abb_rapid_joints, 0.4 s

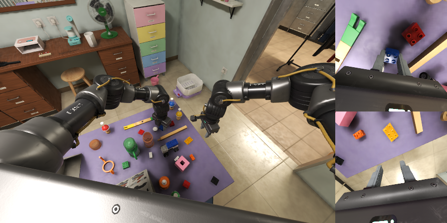R joints 87 15 -118 94 -61 -5 -126, 497 -133 115, 0 0 -100, 91 42 0, 46. L joints 71 8 -111 63 -61 -6 120, 542 117 15, 0 0 -100, -46 -89 0, 31. Torso joints 817. Base. Camera 124 12 751, 60 10 -80, 16 -99 0
T_ROB_R: MoveAbsJ [87.2,14.6,-118.3,93.8,-61.2,-4.6,-126.1], vmax, fine, tool0;
T_ROB_R: g_MoveTo 46.0;
T_ROB_L: MoveAbsJ [71.5,7.8,-111.3,63.5,-60.8,-6.1,119.8], vmax, fine, tool0;
T_ROB_L: g_MoveTo 30.9;
Set_torso [816.7];
Set_base [0.0,0.0,0.0];

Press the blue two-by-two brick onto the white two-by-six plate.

T_ROB_R: MoveAbsJ [87.2,14.6,-118.3,93.9,-61.3,-4.7,-126.0], vmax, fine, tool0;
T_ROB_L: MoveAbsJ [73.9,9.5,-109.4,68.7,-63.8,-6.9,122.5], vmax, fine, tool0;
T_ROB_L: g_MoveTo 0.0;
